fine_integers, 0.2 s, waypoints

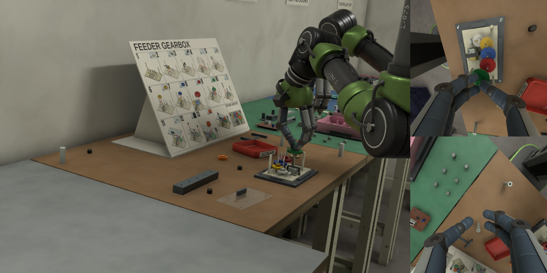R 403 -289 118, 0 0 -100, -71 71 0, 18, tips 0 -18 146, 12 16 146, -12 17 147. L 349 -38 73, -16 -7 -98, 97 -20 -15, 0, tips 0 8 145, 12 -8 147, -12 -4 146. Base. Camera -87 1169 391, 48 -84 -25, -86 -51 9
40307,-28915,11806,11966,-28996,3,1766,0,-1823,14570,1151,1627,14630,-1152,1679,14655,34900,-3793,7328,-23791,-19599,2682,0,0,844,14518,1151,-838,14742,-1152,-392,14580,0,0,0

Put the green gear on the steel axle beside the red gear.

40309,-28883,11812,11965,-28995,9,1735,0,-1849,14578,1152,1662,14641,-1152,1605,14666,34860,-3840,5981,-23796,-19602,2680,0,0,585,14421,1151,-218,14510,-1152,-367,14575,-49,29,0
